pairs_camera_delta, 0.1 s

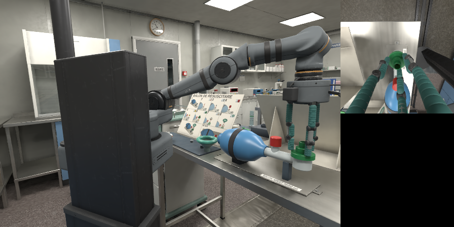R 399 102 543, 4 99 14, -26 15 -96, 46. Base. Camera 1199, -4 -99 -15

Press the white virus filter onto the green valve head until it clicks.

position x=+0 y=-5 z=-1 | base forward=+0 left=+0 turn_left=+0.0
